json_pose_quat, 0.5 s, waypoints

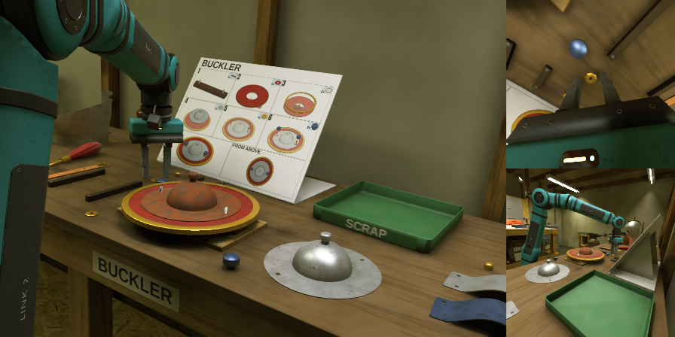R 532 524 20, 0 0 -100, -95 30 0, 35. Camera 58 -403 342, 61 74 -28, 79 -61 7
{"arm": {"position": [0.532, 0.524, 0.020], "rotation": [0.000, 0.593, -0.805, 0.001], "gripper": 0.035}}

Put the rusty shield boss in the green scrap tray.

{"arm": {"position": [0.498, 0.354, 0.126], "rotation": [-0.114, 0.377, -0.918, -0.046]}}
